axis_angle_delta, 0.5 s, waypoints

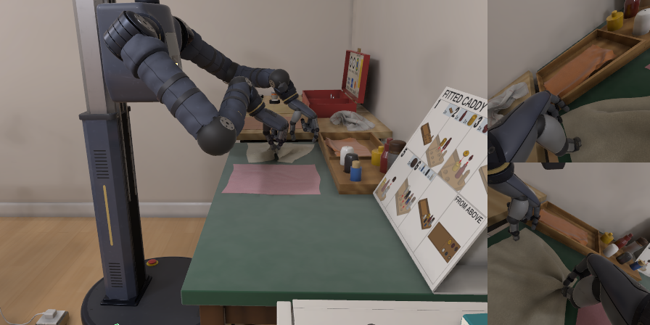R 424 20 794, 0 17 -99, 100 -4 0, 0, tips 15 39 123, 17 53 125, 7 45 63, -10 43 56, -22 42 51. L 516 183 782, -10 -12 -99, -99 4 9, 36, tips 15 -14 125, 15 -85 126, 7 -44 74, -10 -41 66, -22 -39 59. Base. Camera 453 -1313 1150, -10 95 -29, 100 9 -3

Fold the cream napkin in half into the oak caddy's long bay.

right position: -0.1 0.0 0.2; rotation: 0.95 0.07 -0.31 1.6; thumb: 0.4 2.6 -1.2; index: 0.5 -2.5 -1.3; middle: 0.0 0.0 0.0; ring: 0.0 0.0 0.0; little: 0.0 0.0 0.0
left position: -4.5 0.3 0.7; rotation: -0.08 -0.98 -0.18 3.7; gripper: 3.4; thumb: 0.0 0.1 0.0; index: 0.0 0.5 0.0; middle: 0.0 0.0 0.0; ring: 0.0 0.0 0.0; little: 0.0 0.0 0.0
base: 0.0 0.0 0.0
